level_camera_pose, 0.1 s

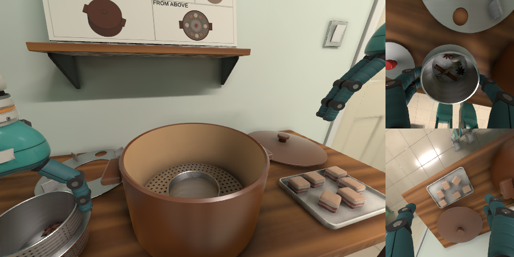R 318 75 256, 0 100 0, -98 0 20, 126, tips 0 -75 146, 12 74 147, -12 74 147. L -229 205 157, 0 100 1, 90 -1 43, 101, tips 0 61 146, 12 -58 147, -12 -58 147. Base. Head -14 22. Camera 275, 0 37 93, 100 0 0
R580519314500600500402500520126t500500500i500500500m500500500 L443551289500600501590499543101t500500500i500500500m500500500 B500500500 E500500

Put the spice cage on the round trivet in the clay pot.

R579519314 L443551289500600501590499543097t500498500i500503500m500499500 E501500
